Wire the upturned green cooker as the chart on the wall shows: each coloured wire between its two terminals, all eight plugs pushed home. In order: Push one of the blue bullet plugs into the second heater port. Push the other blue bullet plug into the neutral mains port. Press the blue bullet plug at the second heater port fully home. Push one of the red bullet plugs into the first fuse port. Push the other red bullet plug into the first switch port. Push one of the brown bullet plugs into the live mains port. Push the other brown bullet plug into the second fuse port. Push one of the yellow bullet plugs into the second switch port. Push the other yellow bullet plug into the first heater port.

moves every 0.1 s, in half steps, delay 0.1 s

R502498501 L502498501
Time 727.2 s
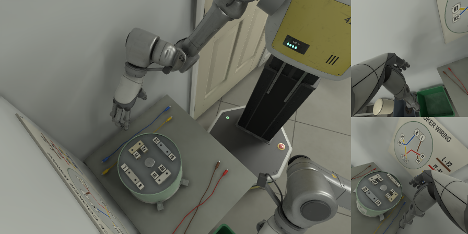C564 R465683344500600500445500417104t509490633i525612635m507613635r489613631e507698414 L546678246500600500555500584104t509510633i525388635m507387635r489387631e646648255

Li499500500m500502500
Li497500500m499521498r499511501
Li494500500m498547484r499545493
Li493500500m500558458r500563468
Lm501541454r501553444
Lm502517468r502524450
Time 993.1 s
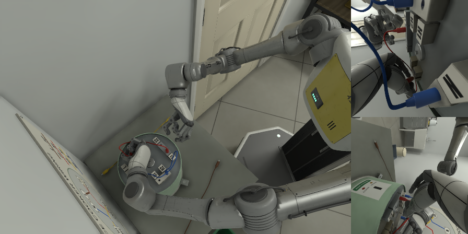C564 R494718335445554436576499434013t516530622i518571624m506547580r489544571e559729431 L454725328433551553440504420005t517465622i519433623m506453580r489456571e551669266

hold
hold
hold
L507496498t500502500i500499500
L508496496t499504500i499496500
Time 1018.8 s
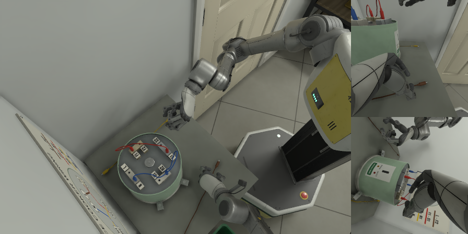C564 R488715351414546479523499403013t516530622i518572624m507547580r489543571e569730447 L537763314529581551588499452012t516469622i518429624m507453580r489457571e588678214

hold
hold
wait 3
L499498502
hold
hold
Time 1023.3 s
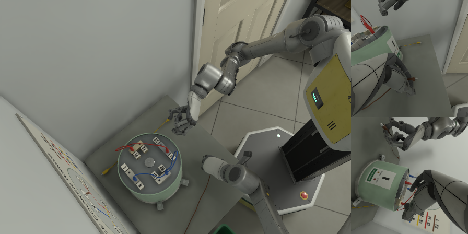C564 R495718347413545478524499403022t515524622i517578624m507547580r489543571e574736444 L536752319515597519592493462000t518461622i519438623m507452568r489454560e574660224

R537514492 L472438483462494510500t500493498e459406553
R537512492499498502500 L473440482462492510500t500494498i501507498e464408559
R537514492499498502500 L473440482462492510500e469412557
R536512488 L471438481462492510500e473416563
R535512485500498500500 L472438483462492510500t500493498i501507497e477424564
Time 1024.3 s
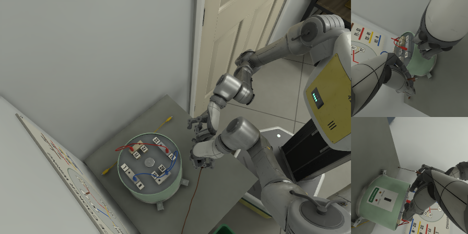C564 R513726339413544476527499404022t515524622i517578624m507547580r489543571e587746437 L520720307499589454598491482000t518461622i519439624m507452568r489453561e562619256

R524508470500498500500 L487444495464492512500e491456578
R522508470 L492446497464492510500
R522508468499498502500 L497448501465492509500
R520506467 L501456504472494507500
R519506464500498500500 L501466503478494507500
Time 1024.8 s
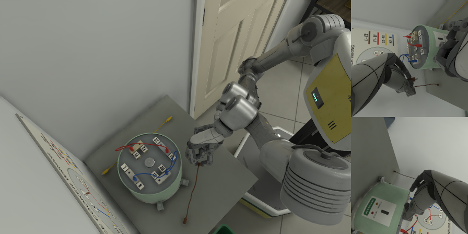C564 R519728330413543474528499404022t515524622i517578624m507547580r489543571e591749430 L517704305496568427600497492000t518461622i519439624m507452568r489453561e561609274

R517506464500496500500 L502474501481496506500t500494498i501506497
R517506464 L502478501484498503500t500497499i501504498
R517504464e508512465 L502478501490498503500t500498499i501503498m500500502r500501501
R517506464501498503500e509512463 L502476501495498502500t500497499r500501502
R517506464 L502476501t500497499m500500503r500501503
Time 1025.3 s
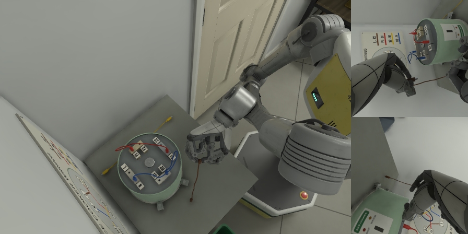C564 R523730321414543473530499405022t515524622i517578624m507547580r489543571e592752421 L517698305496559419600499495000t518461622i519438624m507452569r489454561e562606281

R517504464 L502476501t500497499i500503499
R517506464500498500500 L503476499e511482500
R517506466 L503470499
R519506466e495500485 L502452501
R520506467499498502500e480494497 L503436499
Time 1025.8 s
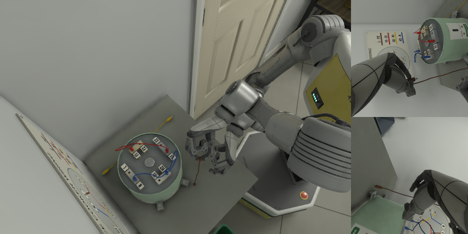C564 R528732310414542472531500405022t515524622i517578624m507547580r489543571e594753413 L517688305496559419600500495000t518461622i519438624m507452571r489454564e566600280

R519506471e473492503 L502424501
R517506476500498500500e475490504 L502422501
R515504482e485494501 L502436501
R510502489e497500497 L502456501t500497499
R506500494 L502476501t500497499
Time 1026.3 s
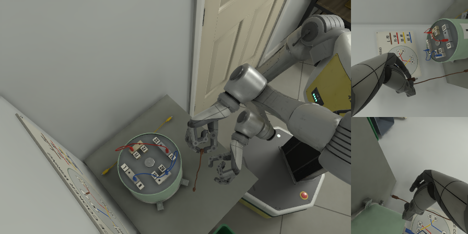C564 R532734304414542471532500405022t515524622i517578624m507547580r489543571e590752413 L517671306496559419600500495000t518461622i519438624m507452571r489454564e574590277

Lt500497499
Lt500497499m500501501
hold
hold
hold
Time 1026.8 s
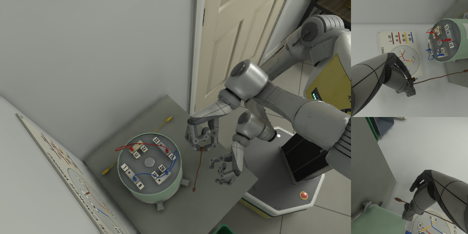C564 R532734304414542471532500405022t515524622i517578624m507547580r489543571e590752413 L517670306496559419600500495000t518461622i519438624m507453572r489454564e575590277

hold
hold
hold
hold
hold
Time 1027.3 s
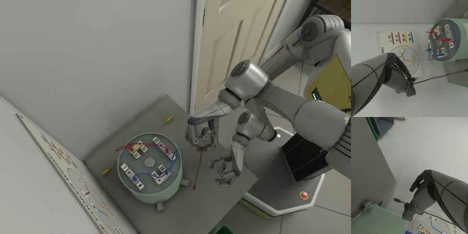C564 R532734304414542471532500405022t515524622i517578624m507547580r489543571e590752413 L517670306496559419600500495000t518461622i519438624m507453572r489454564e575590277

hold
hold
hold
hold
hold
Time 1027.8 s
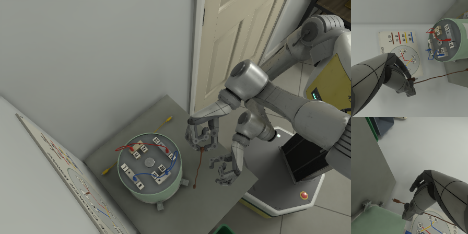C564 R532734304414542471532500405022t515524622i517578624m507547580r489543571e590752413 L517670306496559419600500495000t518461622i519438624m507453572r489454564e575590277

hold
hold
hold
hold
hold
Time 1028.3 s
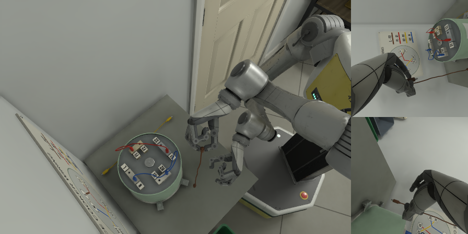C564 R532734304414542471532500405022t515524622i517578624m507547580r489543571e590752413 L517670306496559419600500495000t518461622i519438624m507453572r489454564e575590277

Lt500497499
Lt499497499
Lt499497499
Lt499497499
Lt499497499
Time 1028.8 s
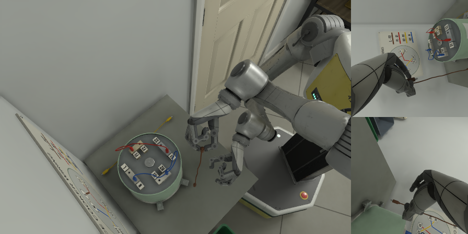C564 R532734304414542471532500405022t515524622i517578624m507547580r489543571e590752413 L517670306496559419600500495000t518461622i519438624m507453572r489454564e575590277

Lt499497499
Lt499497499
Lt499497499
Lt499497499
Lt499497499
Lt499497499
Lt499497499
R492508497 Lt499497499
R481520493 Lt499497499
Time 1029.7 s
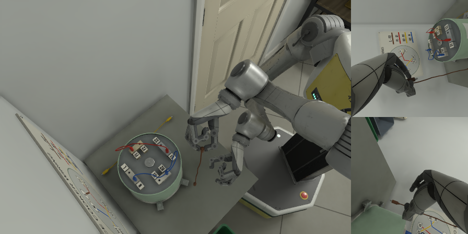C564 R532734304414542471532500405022t515524622i517578624m507547580r489543571e590752413 L517670306496559419600500495000t518461622i519438624m507453572r489454564e575590277

R469534487 Lt499497499
R457546482 Lt499497499
R456540482499498502500 Lt499497499
R461526486 Lt499497499
R472514490 Lt499497499
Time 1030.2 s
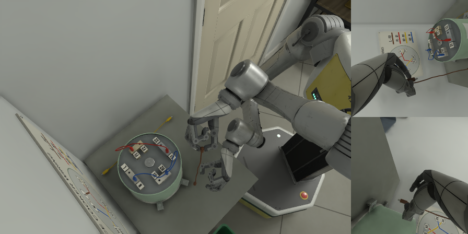C564 R520745300414541470533500405022t515524622i517578624m507547580r489543571e586751412 L517670306496559419600500495000t518461622i519438624m507453572r489454564e575590277

R486504493 Lt499497499
R494500498 Lt499497499
Lt499497499
Lt499497499
R503498499 Lt499497499
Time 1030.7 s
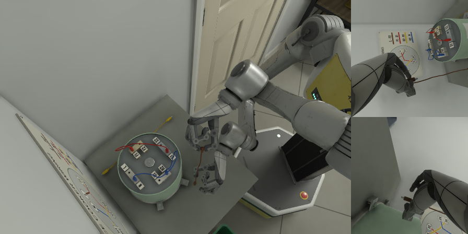C564 R518746299414541470533500406022t515524622i517578624m507547580r489543571e585750411 L517670306496559419600500495000t518461622i519438624m507453572r489454564e575590277

Lt499497499
Lt499497499
R500498500t500503500i500497500 Lt499497499
R496498499t501505500i501495500 Lt499497499
R491498497t501505500i501495500 Lt499497499
R491498497t501505500i501495500 Lt499497499
R491498497t501505500i500495500 Lt499497499
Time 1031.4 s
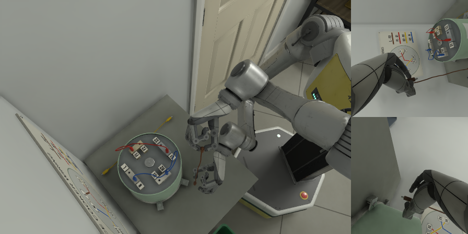C564 R516745298414541470533500406014t516529622i518572624m507547580r489543571e583749411 L517670306496559419600500495000t518461622i519438624m507453572r489454564e575590277

R492498497t501505500i500495500 Lt499497499
R496498499t501505500i500495500 Lt499497499
R498498499t501505500i501495500 Lt499497499
Rt501505500i501494500 Lt499497499
Rt501505500i501494500 Lt499497499
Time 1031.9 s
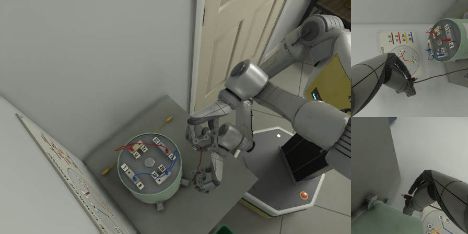C564 R514745298414541470533500406004t517536622i519566624m507547580r489543571e582749410 L517670306496559419600500495000t518461622i519438624m507453572r489454564e575590277

Rt501505500i500494500 Lt499497499
Rt501509497i502491495m500500499r500500499 Lt499497499
R502498501t503523489i505478485m500500497r500500497 Lt499497499
Rt505534479i508468473m500500496 Lt499497499
Rt505536478i508468474r500500497 Lt499497499
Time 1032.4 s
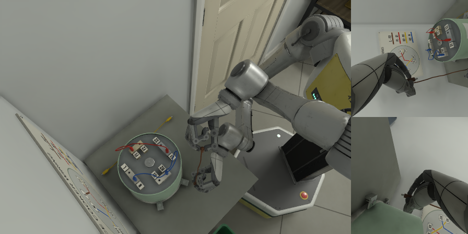C564 R514745298414541470533500406000t518540622i519561623m507547578r489543569e582749410 L517670306496559419600500495000t518461622i519438624m507453572r489454564e575590277

Rt505536479i508469476m500500497r500500497 Lt499497499
Rt505535480m500500497r500500497 Lt499497499
Rt505535480m500500497r500500497 Lt499497499
Rt505535480m500500497r500501497 Lt499497499
R502492501t505535480m500500497r500501497 L500496500t499497499
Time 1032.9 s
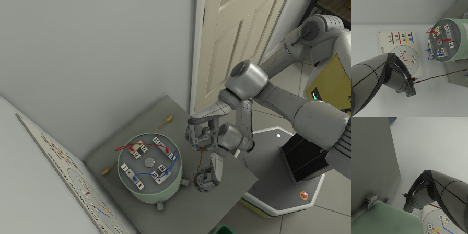C564 R514745298414541470533500406000t518541621i519561622m507547573r489544564e582749410 L517670306496559419600500495000t518461622i519438624m507453572r489454564e575590277

R503472503t505534480m500500497r500501497 L487494502t499497499
R505446510t504534480m500501497r500501498 L470486506500502500500t499497499
R503420522498498499500t504534479e464480512 L456476510500504500500t499497499
R500406534t504534480m500501498r500502499 L449466511500504500500t499496499i501504498
R496402545t504534480m500501499 L449460511500504500500t499496499
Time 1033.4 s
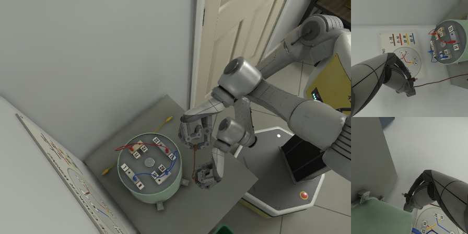C564 R514732301414541469534499406000t518542621i519562622m507548569r489545561e575745413 L509667307495559419600499493000t518461622i519438624m507453572r489454564e573591278

R491408554499498502500t504534480 L451458512499504502500t499496499i501505498
R484414562t504534480 L448460513499506502500t499495498m500499499r500500499
R474418567t504534480 L447462513t499494498i501506498m500499498r500500498e492508516
R464428570498500499500t504534480 L443466511501504503500t499493497i501507497m500499497r500499498e489510519
R455438573498498499500t504534480e465448568 L441474511501506503500t499493497r500499498e482516519
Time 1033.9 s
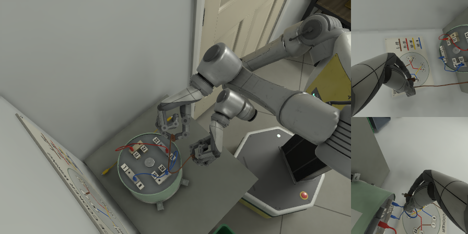C564 R510708317414540467535498406000t518542621i519562622m507548568r489547560e561732427 L494656310493559419600499490000t518461622i519439624m507452571r489454562e572592282

R442448573t504534480 L438484507500506500500t499492497m500500498
R429462566499498502500t504534480i508467476 L437494505t499492498i501507497
R418480557t504534480 L435506502499504502500t499492498
R410498548t504534480 L436514500499506502500t499493497
R408518537497500501500t504534479 L439522499501506503500t499493497
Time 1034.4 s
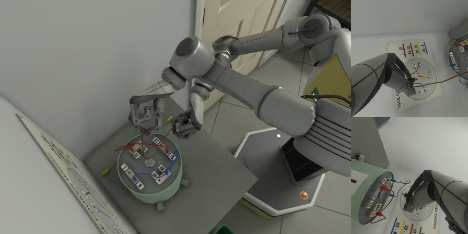C564 R490699336415540466537497407000t518542621i519562622m507548568r489547560e554717445 L475655313490559420599499487000t518460622i519439624m507452568r489453561e565601287

R411536523t504534479e491478514 L441524498501506503500t499493497i502508496m500499499e470544523
R417554511499498502500t504534479e490488498 L441524498499506502500t499493498e473546528
R429564502499498502500t504534480e489494490 L443522499t499493498
R450566497t504534480e494504487 L451516501501504503500t499493497
R470560494t504534480e498508487 L461510501501504503500t499493497
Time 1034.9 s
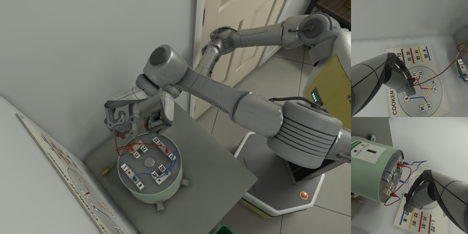C564 R467712340415538464538496407000t518542621i519562622m507548568r489547560e552714446 L458661313487559420599499483000t518461622i520439624m507451567r489453561e558612294

R488544493t504534479e502510488 L475502499499504502500t499493497
R498526495t504534479e501506492 L485498499t499493498i500507497
R503512497t504534479e499502496 Lt499496499i500504498
R503502499500500500500t504534479e499500497 L503498499t499497499i500503499m500501502r500501501
Rt504534479e497498497 Lt499497499m500501503r500501502
